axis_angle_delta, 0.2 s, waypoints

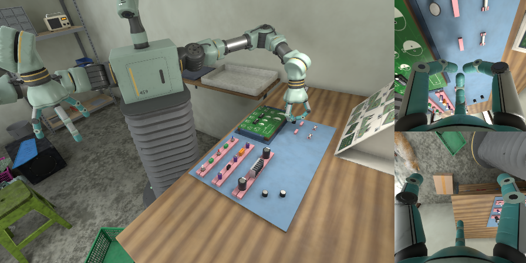R 354 -281 318, 0 0 -100, 0 100 0, 142, tips 0 -82 147, 71 41 147, -71 41 147. L 345 568 89, 19 -2 -98, 58 81 9, 12, tips 0 14 132, 13 -7 133, -12 -7 133. Base. Camera 955 -1 624, -79 16 -59, 28 95 -12

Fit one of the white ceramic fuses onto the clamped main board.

right position: 0.1 0.0 0.0; rotation: 0.67 -0.74 -0.06 0.1
left position: 3.6 3.6 -0.2; rotation: 0.03 -0.15 0.99 24.2; gripper: 1.3; thumb: 0.0 0.0 0.0; index: 0.0 0.0 0.0; middle: -0.1 0.0 0.0
base: 0.0 -0.1 -0.1
